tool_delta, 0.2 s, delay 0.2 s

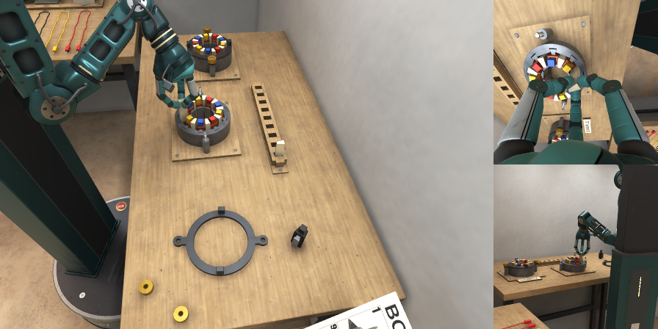R -145 538 626, 2 100 1, -88 1 47, 7, tips 0 -12 151, 10 6 151, -10 6 152. Base. Camera 665, 4 78 62, 100 -5 0

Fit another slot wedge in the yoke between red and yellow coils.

R495496503500500500493t500515492i485490490m517488488
